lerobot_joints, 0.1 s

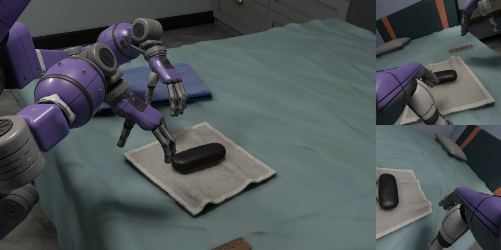R joints 152 11 -85 101 -112 95 -92, 589 79 155, 0 0 -100, 100 0 0, 96, tips 15 -12 123, 21 106 124, 4 106 125, -13 107 122. L joints 59 65 17 108 95 -83 -5, 541 343 105, -2 -30 -95, -89 44 -12, 85, tips 15 3 124, 21 -97 125, 4 -97 125, -12 -97 122. Torso joints 23. Camera 875 -737 767, -19 82 -54, 97 26 5
{"right_j1.pos": 151.5, "right_j2.pos": 10.9, "right_j3.pos": -85.0, "right_j4.pos": 101.1, "right_j5.pos": -112.3, "right_j6.pos": 94.6, "right_j7.pos": -91.8, "right_grip.pos": 100, "right_thumb_x.pos": 14.9, "right_thumb_y.pos": -12.0, "right_thumb_z.pos": 123.1, "right_index_x.pos": 21.1, "right_index_y.pos": 105.6, "right_index_z.pos": 124.2, "right_middle_x.pos": 3.9, "right_middle_y.pos": 106.3, "right_middle_z.pos": 125.3, "right_ring_x.pos": -12.6, "right_ring_y.pos": 106.7, "right_ring_z.pos": 121.6, "left_j1.pos": 59.2, "left_j2.pos": 64.5, "left_j3.pos": 16.8, "left_j4.pos": 107.6, "left_j5.pos": 94.9, "left_j6.pos": -83.1, "left_j7.pos": -5.3, "left_grip.pos": 88, "left_thumb_x.pos": 15.1, "left_thumb_y.pos": 3.1, "left_thumb_z.pos": 124.3, "left_index_x.pos": 21.0, "left_index_y.pos": -96.9, "left_index_z.pos": 125.1, "left_middle_x.pos": 4.1, "left_middle_y.pos": -96.6, "left_middle_z.pos": 125.2, "left_ring_x.pos": -12.4, "left_ring_y.pos": -97.4, "left_ring_z.pos": 121.5, "t1.pos": 23.0}

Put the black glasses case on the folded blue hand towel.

{"right_j1.pos": 151.5, "right_j2.pos": 10.9, "right_j3.pos": -85.0, "right_j4.pos": 101.1, "right_j5.pos": -112.3, "right_j6.pos": 94.6, "right_j7.pos": -91.8, "right_grip.pos": 100, "right_thumb_x.pos": 14.9, "right_thumb_y.pos": -12.0, "right_thumb_z.pos": 123.1, "right_index_x.pos": 21.1, "right_index_y.pos": 105.6, "right_index_z.pos": 124.3, "right_middle_x.pos": 3.9, "right_middle_y.pos": 106.3, "right_middle_z.pos": 125.3, "right_ring_x.pos": -12.6, "right_ring_y.pos": 106.7, "right_ring_z.pos": 121.6, "left_j1.pos": 70.8, "left_j2.pos": 62.8, "left_j3.pos": 3.3, "left_j4.pos": 104.2, "left_j5.pos": 94.4, "left_j6.pos": -81.2, "left_j7.pos": -7.3, "left_grip.pos": 88, "left_thumb_x.pos": 15.3, "left_thumb_y.pos": 3.0, "left_thumb_z.pos": 124.5, "left_index_x.pos": 20.9, "left_index_y.pos": -97.0, "left_index_z.pos": 125.1, "left_middle_x.pos": 4.1, "left_middle_y.pos": -96.0, "left_middle_z.pos": 125.3, "left_ring_x.pos": -12.5, "left_ring_y.pos": -97.9, "left_ring_z.pos": 121.6, "t1.pos": 22.7}
